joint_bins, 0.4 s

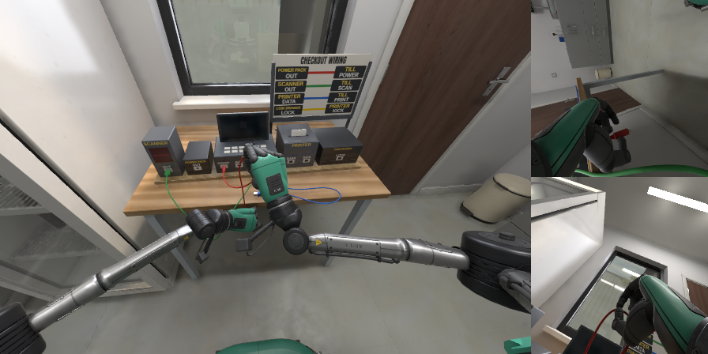R joints 55 44 -83 121 -76 -62 114, 508 -1 1027, 92 37 -11, 10 5 99, 0, tips 17 38 107, 19 51 109, 7 45 64, -10 43 56, -22 42 51. L joints 40 35 -61 97 -130 32 103, 529 11 735, 77 -10 -63, 26 95 16, 14, tips 17 -27 106, 17 -67 108, 6 -43 74, -10 -40 66, -22 -39 60. Torso joints 227. Base. Head -6 34. Camera 151 -9 1283, 73 -8 -68, -10 -100 1

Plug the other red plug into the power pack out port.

128 128 128 128 128 128 128 0 128 128 128 128 128 128 128 128 128 128 128 128 128 128 128 128 128 128 128 128 128 128 38 128 128 128 128 128 128 128 128 128 128 128 128 128 128 128 128 128 128 128 128 128
